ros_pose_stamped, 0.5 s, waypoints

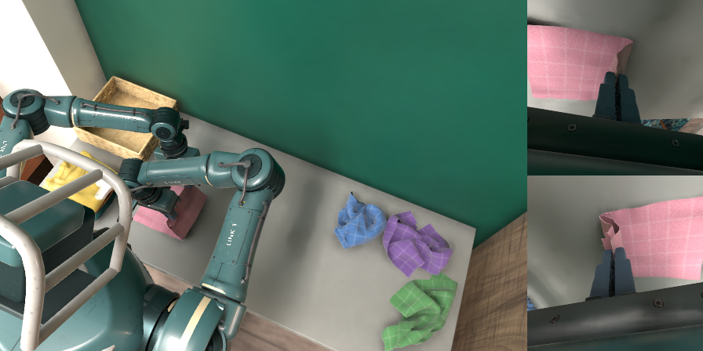R 324 22 877, 9 -24 -97, -1 97 -24, 3. L 425 27 877, -15 -24 -96, 2 -97 24, 3. Base. Camera -15 -329 1911, 46 15 -88, 39 -92 5
right_pose: {position: {x: 0.3239, y: 0.0225, z: 0.8767}, orientation: {x: -0.009, y: 0.992, z: -0.122, w: 0.044}}
right_gripper: {position: 0.0028}
left_pose: {position: {x: 0.4255, y: 0.0267, z: 0.8770}, orientation: {x: 0.990, y: 0.002, z: -0.074, w: 0.121}}
left_gripper: {position: 0.0031}
base: {forward: 0.0000, left: 0.0000, turn_left: 0.000}

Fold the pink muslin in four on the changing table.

right_pose: {position: {x: 0.3244, y: 0.0738, z: 0.8404}, orientation: {x: -0.010, y: 0.982, z: -0.185, w: 0.045}}
right_gripper: {position: 0.0006}
left_pose: {position: {x: 0.4268, y: 0.0802, z: 0.8406}, orientation: {x: 0.980, y: 0.000, z: -0.074, w: 0.185}}
left_gripper: {position: 0.0000}
base: {forward: 0.0000, left: -0.0003, turn_left: 0.000}
